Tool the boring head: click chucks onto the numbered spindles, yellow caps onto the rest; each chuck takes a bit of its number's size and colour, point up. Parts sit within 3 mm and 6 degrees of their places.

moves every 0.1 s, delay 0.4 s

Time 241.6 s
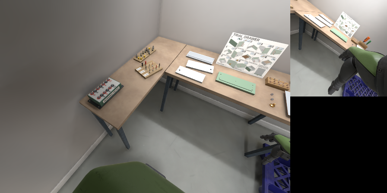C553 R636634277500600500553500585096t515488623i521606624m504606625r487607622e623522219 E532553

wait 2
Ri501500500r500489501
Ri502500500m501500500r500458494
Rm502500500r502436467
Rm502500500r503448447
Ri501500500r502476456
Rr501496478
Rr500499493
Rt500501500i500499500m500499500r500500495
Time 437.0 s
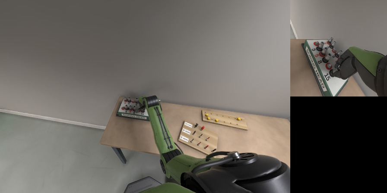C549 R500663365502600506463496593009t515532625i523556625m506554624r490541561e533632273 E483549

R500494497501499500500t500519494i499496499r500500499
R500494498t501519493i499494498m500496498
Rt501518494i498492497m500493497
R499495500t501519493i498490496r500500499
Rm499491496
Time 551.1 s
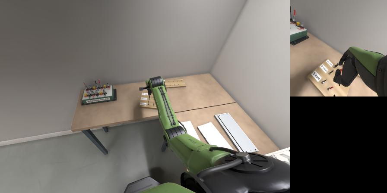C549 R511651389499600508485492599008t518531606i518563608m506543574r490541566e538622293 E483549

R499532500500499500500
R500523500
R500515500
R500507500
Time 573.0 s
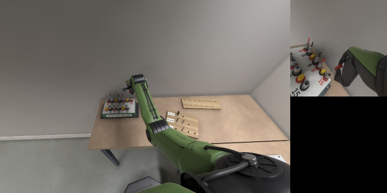C549 R478650389497600506457493590002t517534607i519557608m506545563r490543556e518614298 E483549

hold
R499503500500498499500
R499506500501496497500
R499506500
R499505500
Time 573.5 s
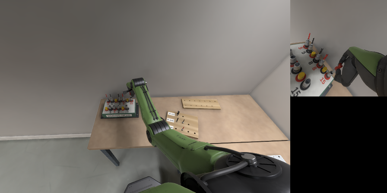C549 R478652389497600506457493590002t517534607i519557608m506545563r490543556e519614297 E483549

R500504500
hold
hold
hold
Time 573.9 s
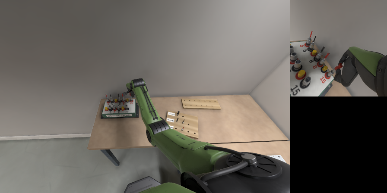C549 R478655389499600507454493589002t517534607i519557608m506545563r490543556e518614298 E483549

R500502500
R500505500
R500507500
R500506500
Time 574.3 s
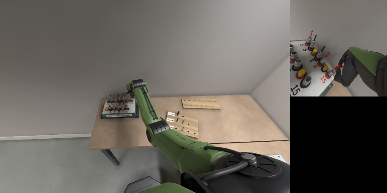C549 R478655389499600507454493589002t517534607i519557608m506545563r490543556e518614298 E483549

R500504500
hold
hold
Rt501502499i500498499
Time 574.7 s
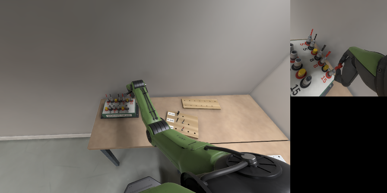C549 R478658389499600507454493589002t517534607i519557608m506545563r490543556e518614297 E483549

Rt501500500i500499500
Rt500498500i500501500
Rt500496501i500503500
Rt500495501i500504500
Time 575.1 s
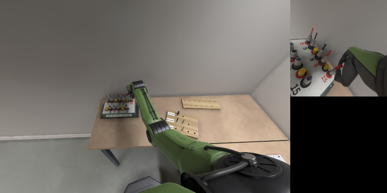C549 R478658389499600507454493589002t517534606i519557608m506545563r490543556e518614298 E483549

Rt500494501i499508500m500499503r500499502
Rt500498500m500499506r500499505
Rt500500499i499504500r500497506
Rt500501499m500500506r500498506
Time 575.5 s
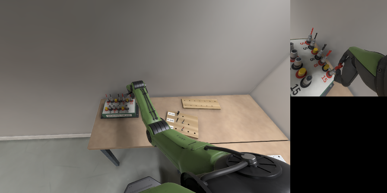C549 R478658389499600507454493589006t517531607i519559608m506545563r490543556e518614298 E483549

Rm500500505r500499505
R500496500m500500504
R500490500m500500503
R500481499r500500501
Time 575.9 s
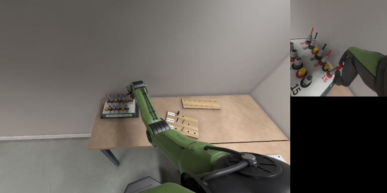C549 R478658389499600507454493589012t517528607i518566608m506544569r490540561e518614297 E483549

R502471499
R511471496500502500500
R525482493499505500500
R538493488499508500500
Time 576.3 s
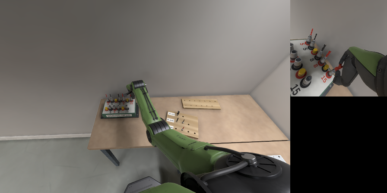C549 R478655389499600507454493589012t517528606i518566608m506544574r490540565e518614297 E483549

R547498486500511500500
R551500484500513500500
R552500484500514500500
R552500484500515500500
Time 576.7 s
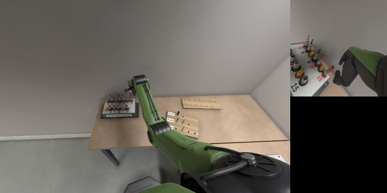C549 R485646387499600507459493591012t517528606i518566608m506544574r490540566e523618295 E483549

R552500484500516501500
R552501484500517501500
R552501484499517500500
R552500484499518500500
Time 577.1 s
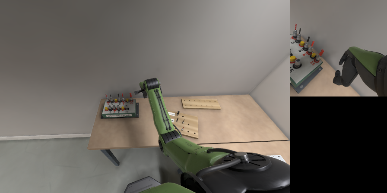C549 R510645379500600508480493598012t517528606i518566608m506544574r490540566e538625288 E483549

R551499485500519500500
R550500485500519500500
R548500485500519500500
R545500486501518500500
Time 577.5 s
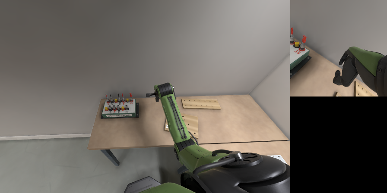C549 R532645372501600507506493600012t517528606i518566608m506544574r490540566e555628281 E483549

R543500487501518500500
R537500489500517500500
R528499491500514500500
R517499494500509500500
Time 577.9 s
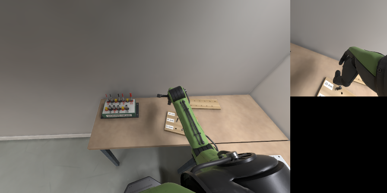C549 R552645366502600508533492594012t517528606i518566608m506544574r490540566e572626276 E483549

R507500498
hold
hold
hold
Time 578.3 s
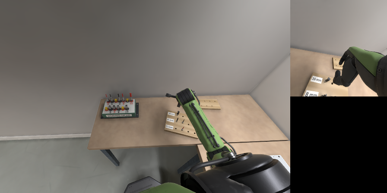C549 R564646362503600507552492585012t517528606i518566608m506544574r490540566e581622273 E483549

R500506499500499500500
R501515499500497500500
R502528499499494499500
R501538500499492499500
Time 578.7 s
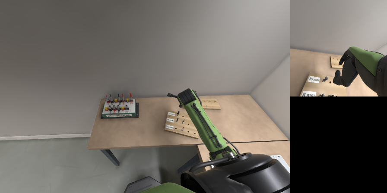C549 R565646362504600507552492585012t517528606i518566608m506544574r490540566e582622273 E483549

R501544500500491500500
R500545500501491500500
R500540499500492500500
R500532500500494500500
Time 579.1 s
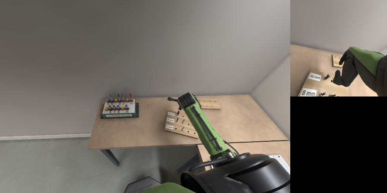C549 R565659362504600506544493590012t517528606i518566608m506544574r490540566e581624269 E483549

R500523500501495500500
R500515500501497500500
R500507500
R500502500500500500500
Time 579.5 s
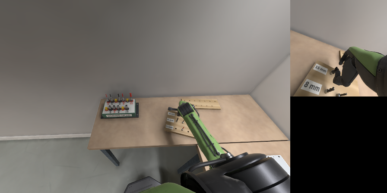C549 R565674362503600507535493593012t517528606i518566608m506544574r490540566e579626265 E483549

hold
hold
hold
hold
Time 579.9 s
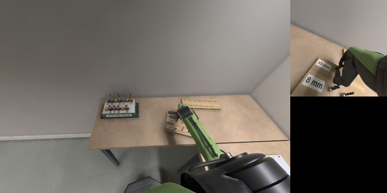C549 R565678362503600507532492594012t517528606i518566608m506544574r490540566e578627264 E483549

hold
Rt500501500i500499500
Rt500505500i500495500
hold
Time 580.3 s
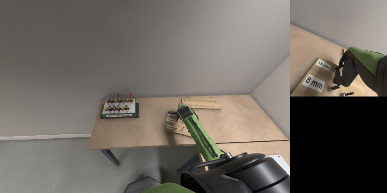C549 R565678362503600507532492594012t517528606i518566608m506544574r490540566e578627264 E483549

Ri501494500
Rt500502500i501494500
Ri501494500
Rt500499500i500499499
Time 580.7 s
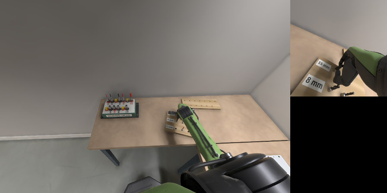C549 R565678362503600507532492594007t517531606i518563608m506544574r490540566e578627264 E483549

Rt500500499i500498498m500500499r500500499
Rt501503497i501497497m500500497r500500497
R499496500
R499490500500502500500t501504498i501495498m500500497r500500497
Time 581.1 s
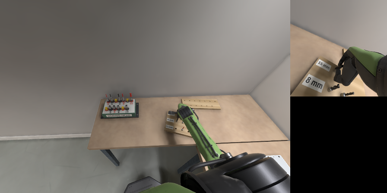C549 R565678362503600507532492594004t517532607i519558609m506544574r490540566e578627264 E483549

R500478500500504500500t500503499m500500497r500500497
R500466500500506500500m500500497
R499457500500508500500m500500497r500500497
R498452500500510500500
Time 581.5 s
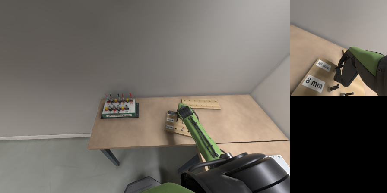C549 R565676362503600507533492594002t518534605i519558607m506544571r490540563e579627264 E483549

R493450502500507500500m500500497r500501497
R485452504
R475459507499496500500
R466468510499490500500m500500497r500501498
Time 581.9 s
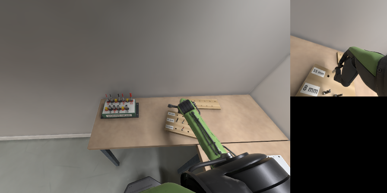C549 R565656362503600508545492589002t518534606i519558608m506544567r490540559e581624268 E483549

R460479513500485500500
R457489513500483500500
R455496513500482500500m500501499r500502499
R454499514500482500500
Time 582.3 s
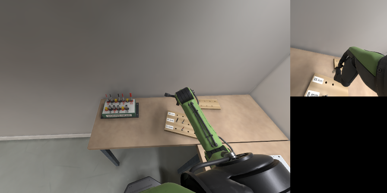C549 R555641365503600507540492591002t518534606i519558608m506544565r490541557e574624277 E483549

R452500515500482500500
R450500515500482500500
R450500514500483500500
R452500514500485501500
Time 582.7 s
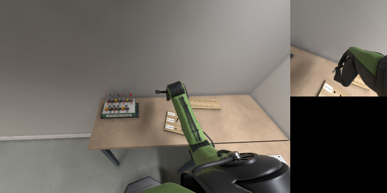C549 R537638370501600508515492599002t518534606i519558608m506545563r490543555e559627283 E483549

R460500511500488501500
R471500507501491500500
R484500504501495500500
R494499501
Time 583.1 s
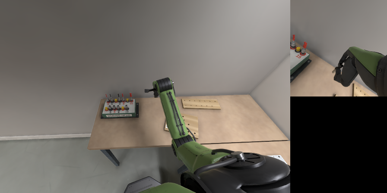C549 R516638377499600507490493599002t518534606i519558608m506545563r490544555e542625288 E483549

R499499500
hold
hold
hold
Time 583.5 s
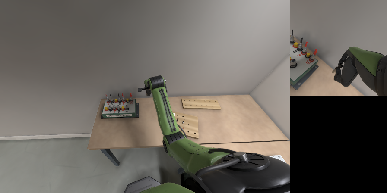C549 R508638379499600508481492598002t518534606i519558608m506545563r490544555e536624290 E483549

R500500500500500500500
R500500499
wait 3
B499500506
R500500500 B497500520
R499500500 B494500539
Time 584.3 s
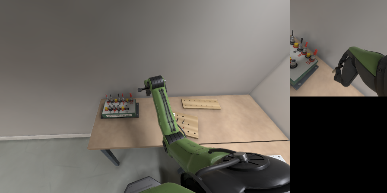C549 R508638379499600508481492598002t518534606i519558608m506545563r490544555e536624290 E483549

B492500554
R498499499 B492500560
B492500557
B493500545
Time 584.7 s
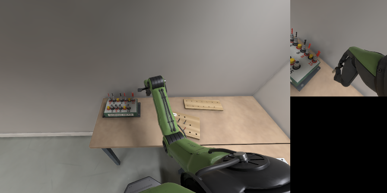C549 R507638379498600508481492598002t518534606i519558608m506545563r490544555e537624289 E483549

B496500528
hold
R501500501
hold
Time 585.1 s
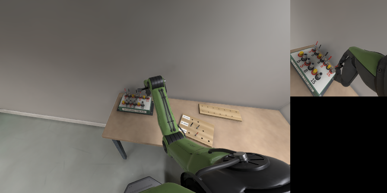C549 R508638379498600508481492598002t518534606i519558608m506545563r490544555e536624290 E483549

hold
hold
hold
hold
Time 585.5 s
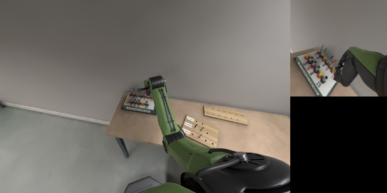C549 R508638379499600508481492598002t518534606i519558608m506545563r490544555e536624289 E483549

R500506500
R499514499499501501500
R500524499498502502500
R500530500498503502500
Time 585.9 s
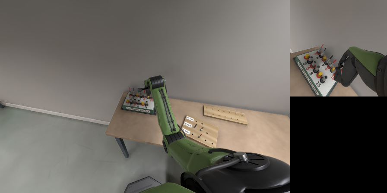C549 R508638379499600508481492598002t518534606i519558608m506545563r490544555e536624290 E483549

R501527500
R500518500
R500509500
hold
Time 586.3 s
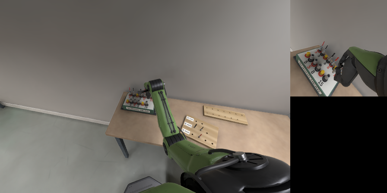C549 R508649379497600505484494599002t518534606i519558608m506545563r490544555e537626287 E483549

hold
hold
R500502500501500500500
R500505500
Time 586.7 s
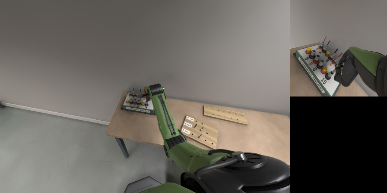C549 R508653379496600505484494599002t518534606i519558608m506545563r490544555e537626286 E483549

R500507500
R500506500
hold
hold
hold
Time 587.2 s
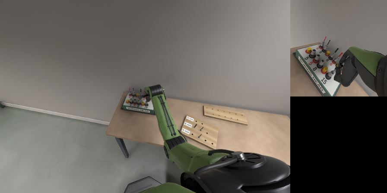C549 R508655379496600506484493598002t518534606i519558608m506545563r490544555e537627285 E483549

hold
R500502500
R500505500
R500507499
R500507499
hold
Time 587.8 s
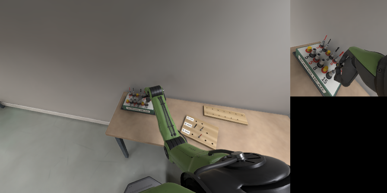C549 R508655379496600506484493598002t518534606i519558608m506545563r490544555e537627285 E483549

R499501500
hold
hold
Ri500496499
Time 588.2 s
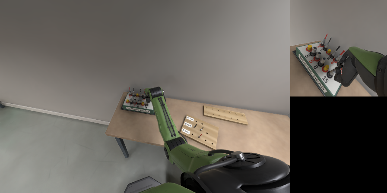C549 R508658379496600506484493598002t518534606i519558608m506545563r490544555e537627284 E483549

Rt500501500i500499500
Rt500499500i500501500
Rt500497500i500502500
R500501500t500496501i500503499
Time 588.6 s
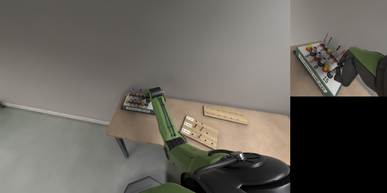C549 R508658379496600506484493598002t518534606i519558608m506545563r490544555e537627284 E483549

Rt500495501i500504500
Rt499496500i499506500m500499505r500498504
Rt499498500m500499506r500499505
Rm500500506r500499505
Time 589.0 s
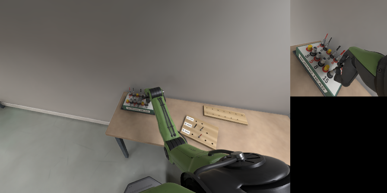C549 R508658379496600506484493598005t518532606i518559608m506545563r490544555e537627284 E483549

Rm500500506r500499506
R500499500m500500506
R500494500r500499504
R500488500r500499503
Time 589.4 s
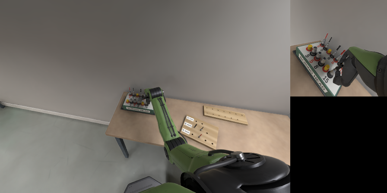C549 R508658379496600506484493598012t517528607i517566608m506544568r490542560e537627284 E483549

R500479501
R501472501
R507474506501502499500
R515483513501504499500
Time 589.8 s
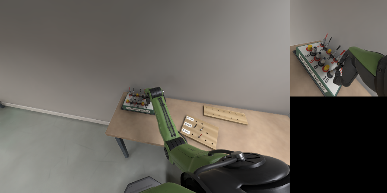C549 R508657379496600506484493598012t517528607i517566608m506544574r490541565e537627285 E483549

R523491520500507499500
R528497524500508499500
R524500521501507499500
R516500513501504499500
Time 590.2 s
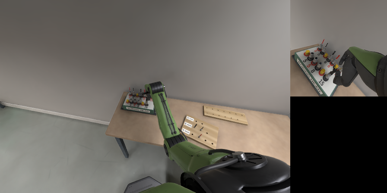C549 R510647381497600507486492599012t517528607i517566608m506544574r490540566e539625289 E483549

R508499506
hold
hold
hold
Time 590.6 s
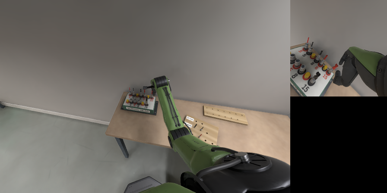C549 R520645390499600508496492600012t517528607i517566608m506544574r490540566e543621295 E483549

B498500496
B492500486
B484500470
R502498497 B476501455
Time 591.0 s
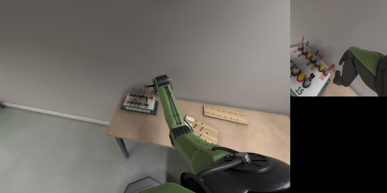C549 R521645391500600508497492600012t517528607i517566608m506544574r490540566e544621295 E483549

R503498497 B470502442
R502499497500501501500 B465502435
B462502432
R499499499500500500500 B462502430
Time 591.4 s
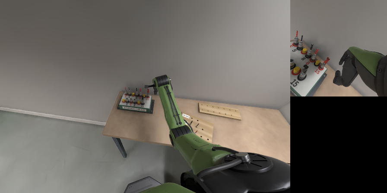C549 R522645390500600508497492600012t517528607i517566608m506544574r490540566e544621294 E483549

B464502431
B467502437
B472502448
R498501501 B479501461
